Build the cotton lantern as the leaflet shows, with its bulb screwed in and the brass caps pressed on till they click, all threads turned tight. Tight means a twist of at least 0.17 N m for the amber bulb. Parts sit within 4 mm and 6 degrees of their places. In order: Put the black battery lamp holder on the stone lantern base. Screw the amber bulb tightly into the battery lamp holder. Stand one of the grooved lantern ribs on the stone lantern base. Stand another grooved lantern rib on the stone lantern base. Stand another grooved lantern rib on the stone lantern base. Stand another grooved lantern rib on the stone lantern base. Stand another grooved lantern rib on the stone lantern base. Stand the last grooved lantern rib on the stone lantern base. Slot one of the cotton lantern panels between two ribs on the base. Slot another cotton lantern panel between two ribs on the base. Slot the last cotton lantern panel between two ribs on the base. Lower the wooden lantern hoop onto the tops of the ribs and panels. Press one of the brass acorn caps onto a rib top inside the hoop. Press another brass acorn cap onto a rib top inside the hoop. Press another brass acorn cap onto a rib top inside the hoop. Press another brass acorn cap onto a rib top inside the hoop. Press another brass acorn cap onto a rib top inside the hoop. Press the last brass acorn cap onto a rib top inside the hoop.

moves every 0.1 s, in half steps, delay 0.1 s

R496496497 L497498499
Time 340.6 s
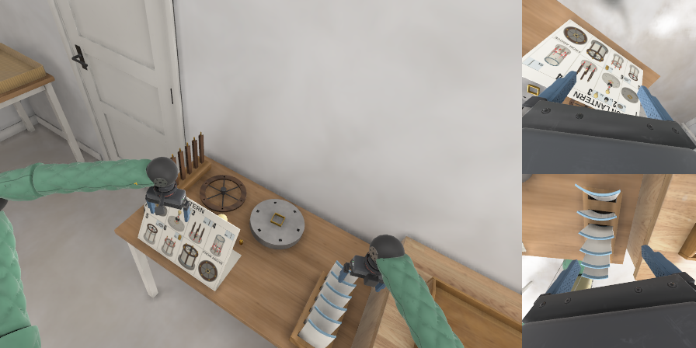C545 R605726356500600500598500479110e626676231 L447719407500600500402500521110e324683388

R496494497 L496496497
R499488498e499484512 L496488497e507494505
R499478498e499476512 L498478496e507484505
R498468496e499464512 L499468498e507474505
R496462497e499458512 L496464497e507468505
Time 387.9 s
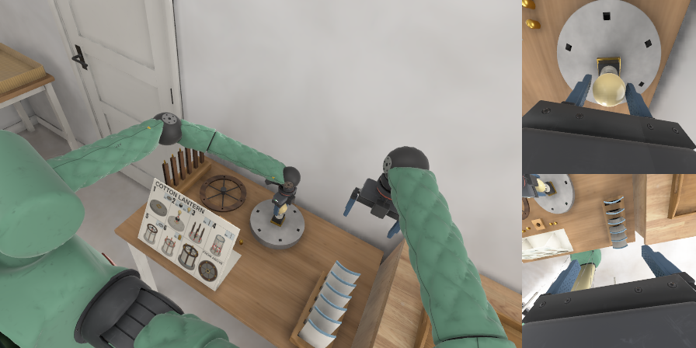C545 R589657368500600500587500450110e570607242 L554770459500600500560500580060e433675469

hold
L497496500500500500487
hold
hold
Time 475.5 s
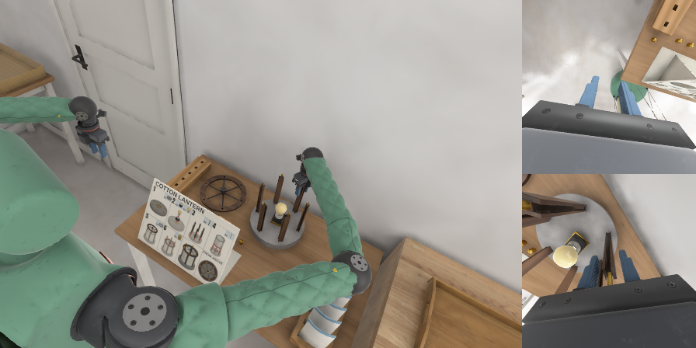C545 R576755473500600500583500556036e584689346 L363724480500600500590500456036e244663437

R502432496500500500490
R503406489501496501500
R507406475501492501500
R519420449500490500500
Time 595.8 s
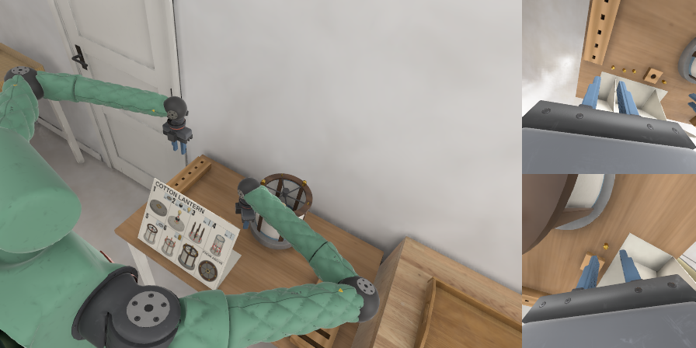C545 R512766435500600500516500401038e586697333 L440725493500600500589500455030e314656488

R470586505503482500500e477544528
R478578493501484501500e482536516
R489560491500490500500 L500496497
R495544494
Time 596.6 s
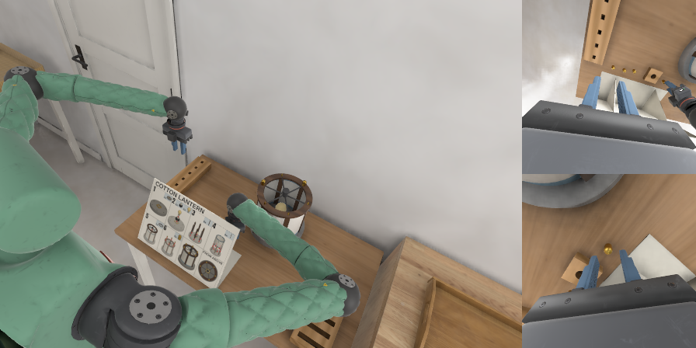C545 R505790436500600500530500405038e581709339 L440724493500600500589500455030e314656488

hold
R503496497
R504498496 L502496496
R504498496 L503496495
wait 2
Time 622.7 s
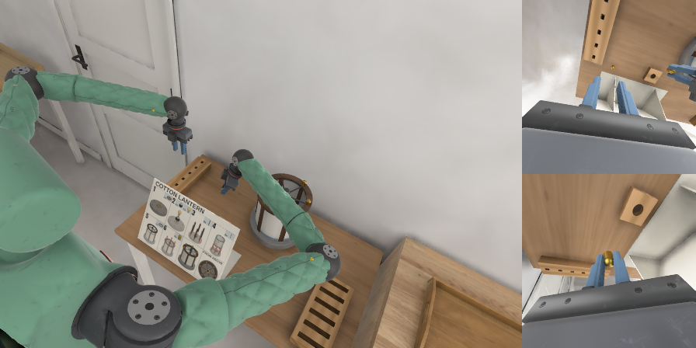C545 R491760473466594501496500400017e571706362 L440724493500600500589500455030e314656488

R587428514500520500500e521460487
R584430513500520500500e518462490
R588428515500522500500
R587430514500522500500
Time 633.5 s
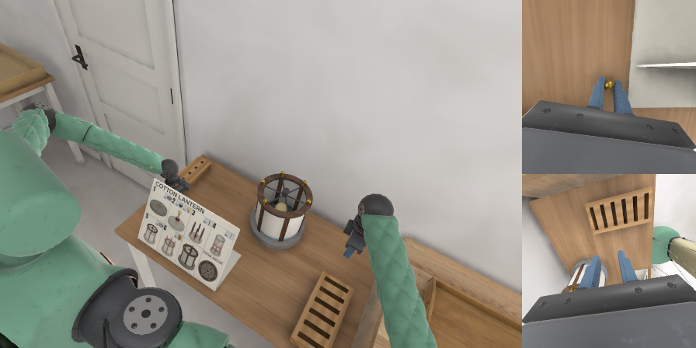C545 R594705374500600500449500414032e586663248 L441795474525594477433500426017e314690485

L534400478e523462514
L551404470
L564414464500500500500
L573424459
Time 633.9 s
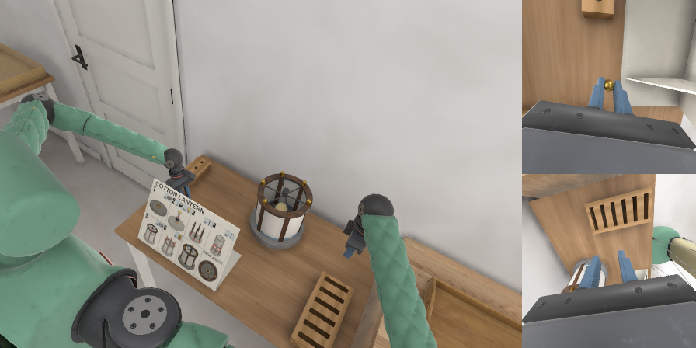C545 R594704374500600500449500414032e586663248 L450776469525594477433500426017e316681487

L578430458
L583434455e591482521
L584442452e597482518
L589442450e602484516
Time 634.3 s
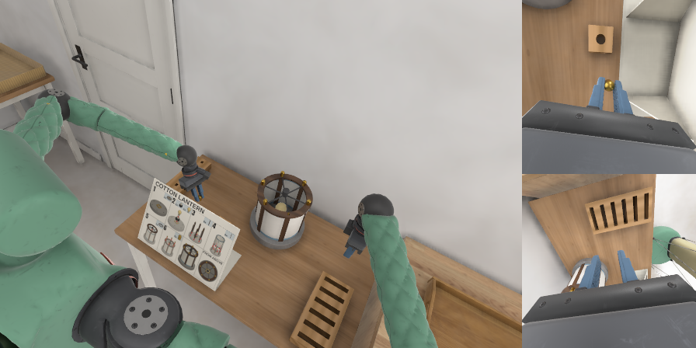C545 R594705374500600500449500414032e586663248 L469761459525594477433500426017e335676492

L586448450e601486512
L588450451
L591450451
L589452453
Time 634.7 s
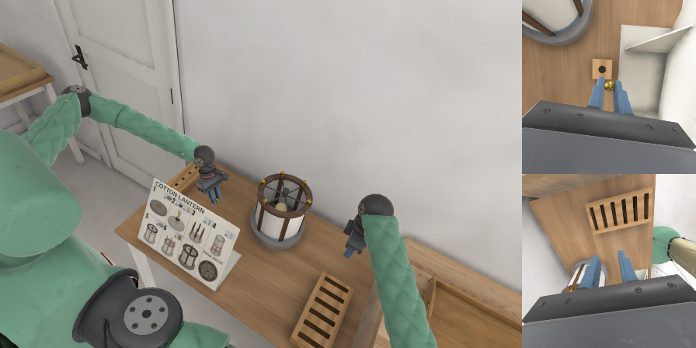C545 R594705374500600500449500414032e586663248 L485752450525594477433499426017e350673494

L590452454e611486495
L590452457e610484491
L596448457e611486487
L596450460e610486482
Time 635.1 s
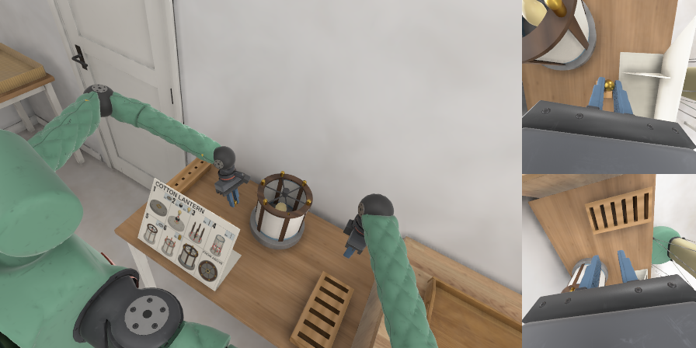C545 R594704374500600500449500414032e586663248 L505743441524594477433499426017e370669494

L596452463
L594450470
L596450476
L600452483
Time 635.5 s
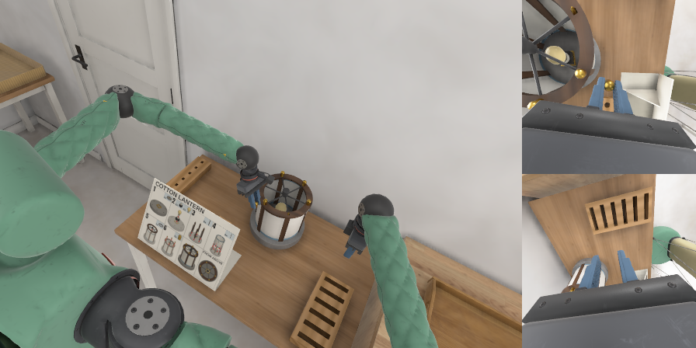C545 R594705374500600500449500414032e586664248 L525733435525594477433499426017e390665490

L603456489
L601466493
L595482496
L575512497
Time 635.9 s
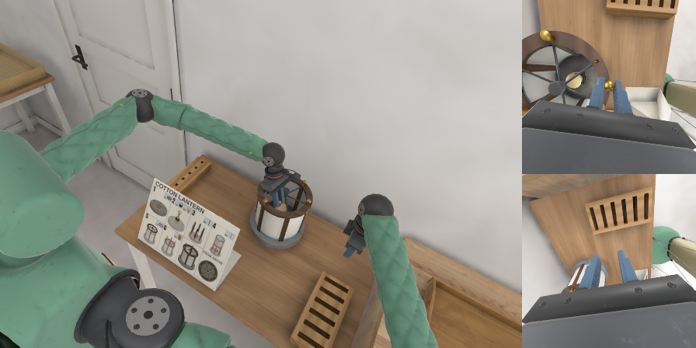C545 R594705374500600500449500414032e586664248 L547726433524594476433499426017e410663483

L550538499e556528469
L521548500
L504540502
L496522498
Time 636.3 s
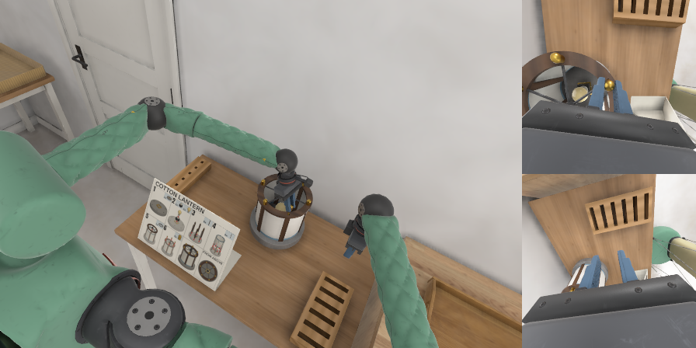C545 R594705374500600500449500414032e586664248 L557733432525594477433499426017e420666478

L496506498
hold
hold
L497498500
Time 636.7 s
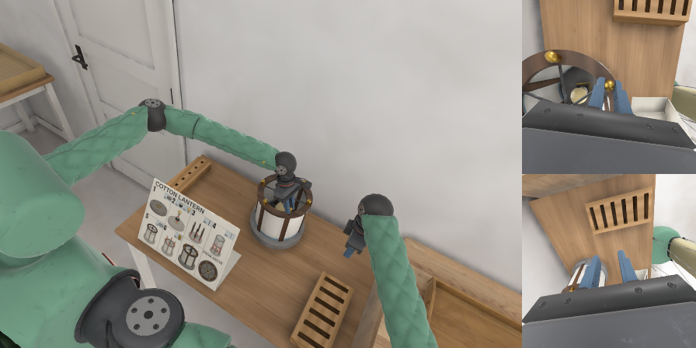C545 R594704374500600500449500414032e586664248 L557735432525594477433500426017e421668478

L499500499
L497504497
L497506497
L496508498
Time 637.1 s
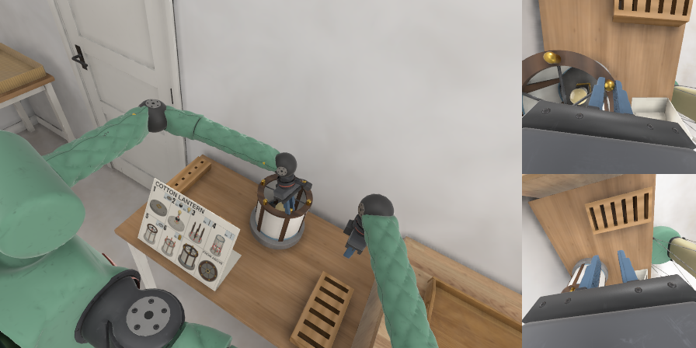C545 R594705374500600500449500414032e586664248 L557737432525594477433500426017e421669477

L496508498
L496508498
L497506500
L499508499
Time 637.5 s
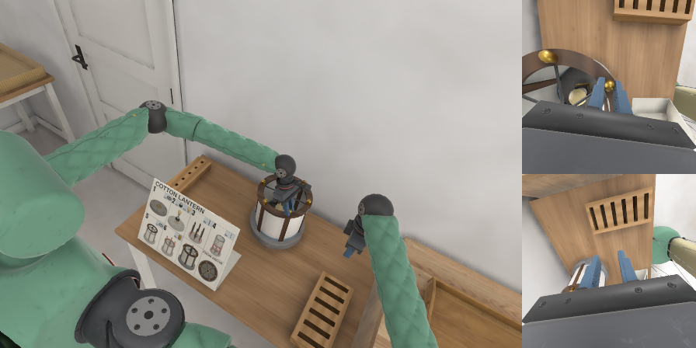C545 R594705374500600500449500414032e586664248 L557739432525594477433500426017e421670477

L499508499
L496508498
L496512498
L497516500
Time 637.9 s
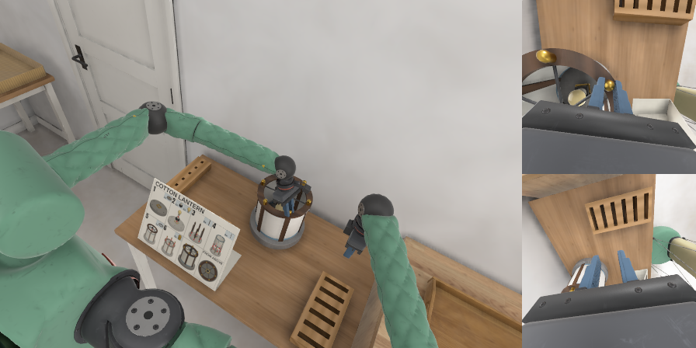C545 R594704374500600500449500414032e586664248 L557740432525594477433500426017e421671477

L497520500
L497524500
L499498501500500500500
L499496499
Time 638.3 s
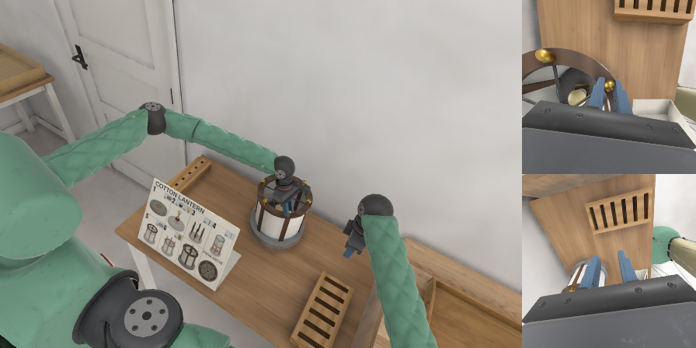C545 R594704374500600500449500414032e586664249 L557740432526594476433500426017e421671477

hold
hold
hold
hold
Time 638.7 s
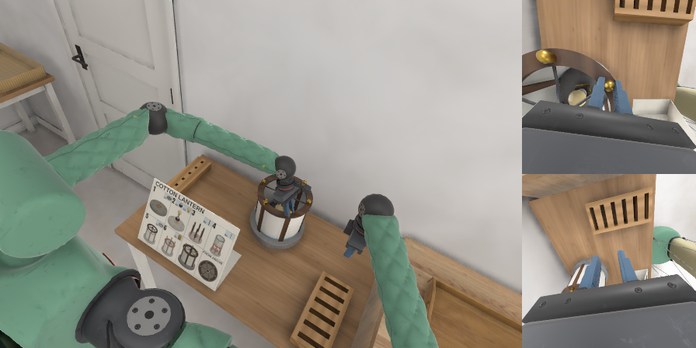C545 R594705374500600500449500414032e586664248 L557740432525594476433500426017e421671477

hold
L497496500501500501515
hold
hold
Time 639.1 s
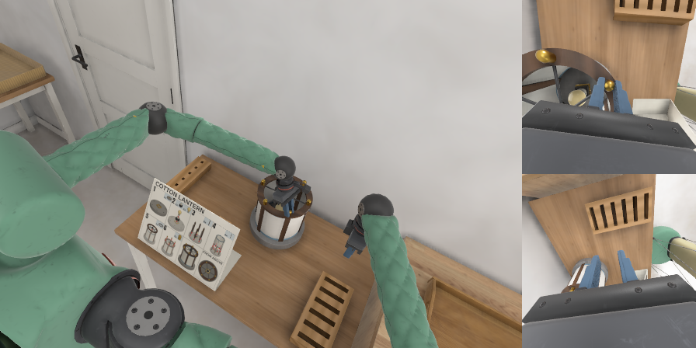C545 R594704374500600500449500414032e586664248 L557740432525594477433500426027e421671477

hold
L496494498
L496476498
L494452500500498500518
L478438509503498503500
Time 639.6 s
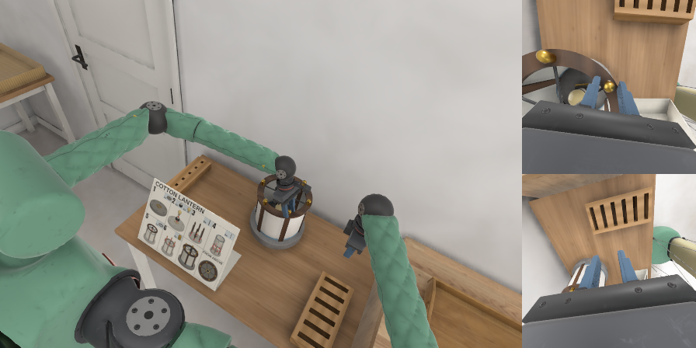C545 R594705374500600500449500414032e586664248 L557739432525594477433500426032e421670477

L456440520507500507500
L431450534509502510500
L414460545511500512500
L405468550511500512500
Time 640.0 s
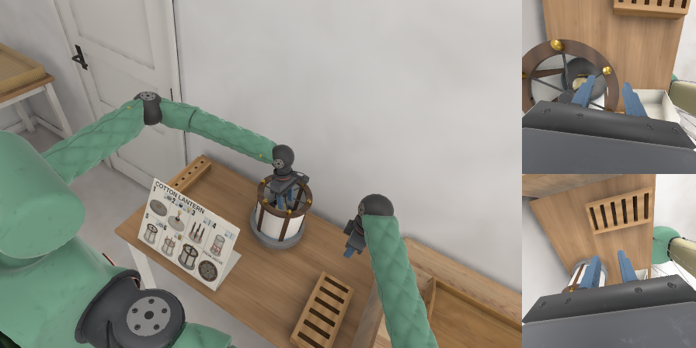C545 R594705374500600500449500414032e586664248 L549728436521596481433500426050e416661480

L404472551511500512500
L401476551511500512500e444466521
L401478551512500513500e444462518
L401482551512500513500
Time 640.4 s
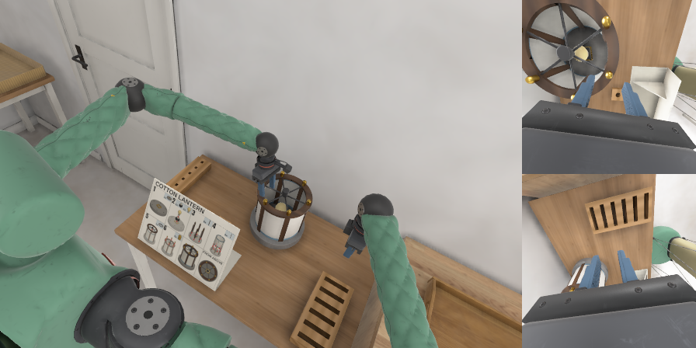C545 R594704374500600500449500414032e586664248 L530722446513598488433500426050e401653486

L401486551512500513500
L408492547511500512500
L420498539508500512500
L442510528505500509500
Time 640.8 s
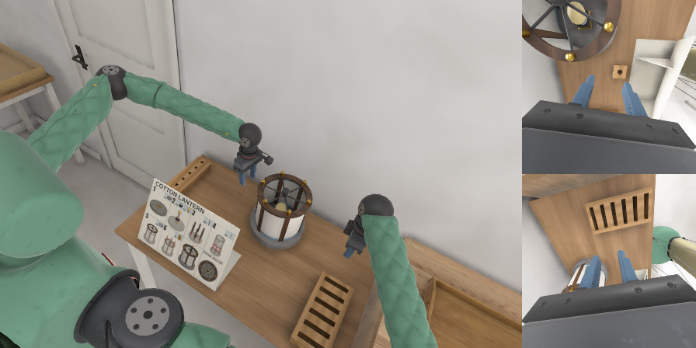C545 R594704374500600500449500414032e586664248 L509720457504600497433501426050e383646491

L462518518505500506500
L483514507
L491504502
hold
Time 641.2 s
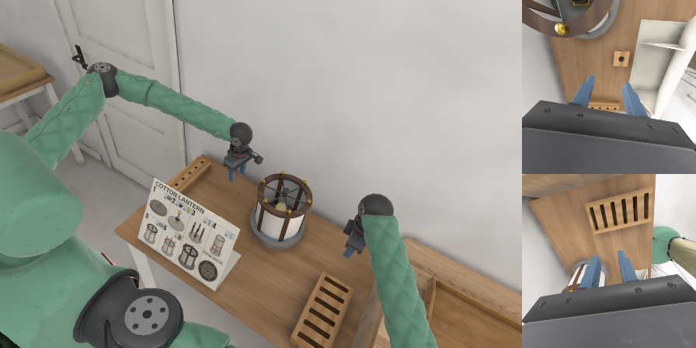C545 R594705374500600500449500414032e586664248 L502723461500600500433500426050e381646491

hold
hold
hold
hold
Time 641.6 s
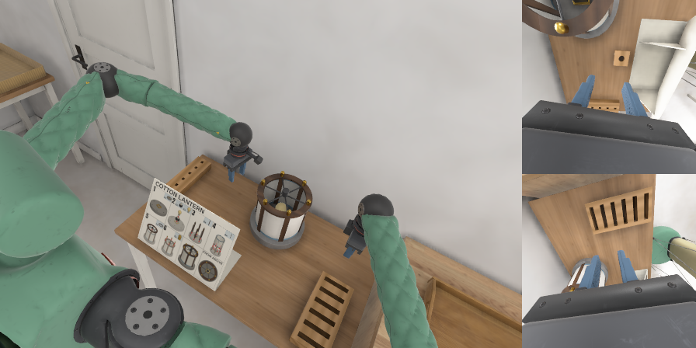C545 R594704374500600500449500414032e586664248 L502723461500600500433500426050e380646491

L499498499
hold
hold
hold
hold
